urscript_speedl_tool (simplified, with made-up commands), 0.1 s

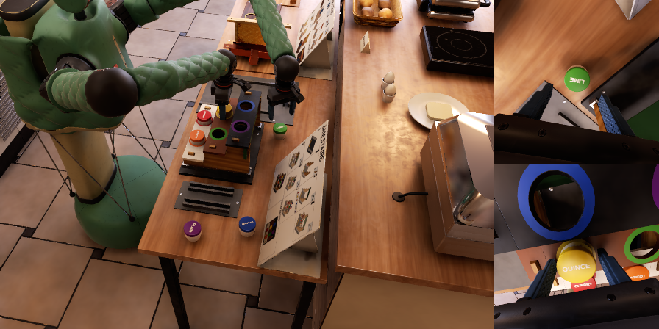R -63 1004 1154, 0 100 1, -14 1 -99, 67. L 151 1038 1175, 0 100 0, -92 0 -38, 75. Base. Camera 1150, 2 75 66, 100 -2 0

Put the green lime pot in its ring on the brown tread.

right: speedl(in_tool([0.007, 0.019, -0.149, 0.00, 0.00, 0.00]), a=5)
right: rq_move(100)
left: speedl(in_tool([0.009, 0.002, 0.093, 0.02, 0.08, 0.08]), a=5)
left: rq_move(81)
set_base([0.000, 0.000, 0.00])
